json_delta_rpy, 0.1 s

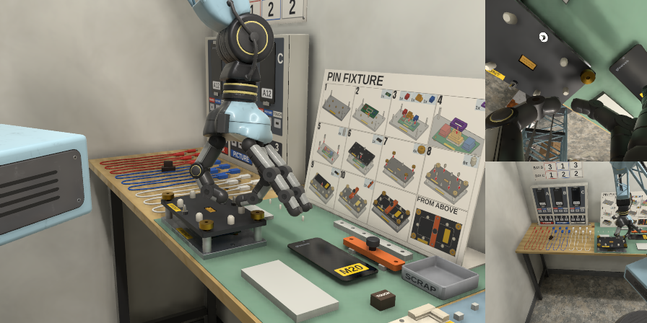R 528 -55 85, -19 -2 -98, 13 -99 -1, 15, tips 0 -20 158, 30 122 159, 0 18 160, -30 123 159. Base. Camera -136 -481 350, 83 51 -23, 52 -85 0

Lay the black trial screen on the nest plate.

{"arm": {"position": {"x": 0.1, "y": -0.1, "z": 3.7}}}
